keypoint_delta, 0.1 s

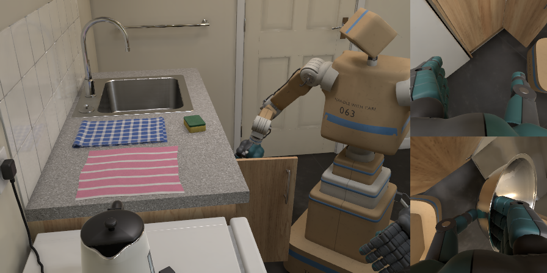R 168 991 1672, -29 96 4, -83 -27 49, 5, tips 0 -14 180, 43 17 183, 14 17 183, -14 17 183, -43 18 183. L 536 858 989, -65 74 19, 47 19 86, 156, tips 0 97 180, 43 -93 183, 14 -93 183, -14 -93 183, -43 -93 183. Camera 1550, 0 43 90, 100 1 0

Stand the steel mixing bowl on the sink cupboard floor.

R501521499493498504502501499t500515495i500487494m500491497r500491497l500487494 L500522500500500500500499500
